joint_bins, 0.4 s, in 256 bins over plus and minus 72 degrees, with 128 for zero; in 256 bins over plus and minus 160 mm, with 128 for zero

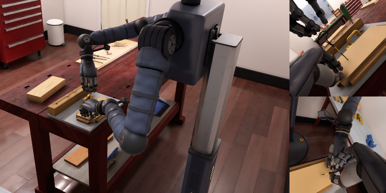R joints 66 11 -84 70 105 -76 -81, 458 48 158, -1 -1 -100, -68 73 0, 29, tips 15 24 125, 21 69 125, 4 69 125, -13 70 121, -27 71 110. L joints -6 30 -40 108 -22 -33 48, 432 99 37, 36 -13 -92, -87 32 -38, 1, tips 15 -39 124, 21 -55 126, 4 -55 125, -12 -56 122, -28 -58 109. Torso joints 916. Base. Camera -295 1071 848, 36 -79 -50, -89 -46 7

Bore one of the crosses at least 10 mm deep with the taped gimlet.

135 111 118 102 133 101 77 79 128 128 128 128 128 128 128 128 128 128 128 128 128 128 128 128 128 128 128 128 127 128 51 128 128 128 128 128 128 128 128 128 128 128 128 128 128 128 128 128 128 128
